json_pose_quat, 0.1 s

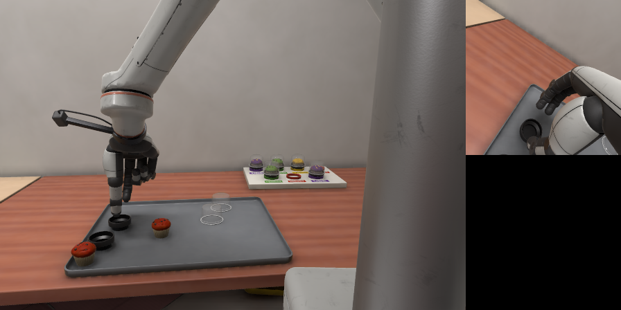R 480 531 873, 3 14 -99, 98 21 6, 55, tips 21 28 177, 34 104 178, 9 104 178, -14 57 94, -30 55 84. Base. Camera -215 249 1143, 97 2 -22, 3 -100 0
{"arm": {"position": [0.480, 0.531, 0.873], "rotation": [0.034, -0.627, -0.776, -0.064], "gripper": 0.055, "thumb": [0.021, 0.028, 0.177], "index": [0.034, 0.104, 0.178], "middle": [0.009, 0.104, 0.178], "ring": [-0.014, 0.057, 0.094], "little": [-0.030, 0.055, 0.084]}, "base": [0.000, 0.000, 0.000]}

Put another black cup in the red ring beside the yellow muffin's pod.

{"arm": {"position": [0.479, 0.530, 0.860], "gripper": 0.056, "ring": [-0.014, 0.058, 0.093]}}
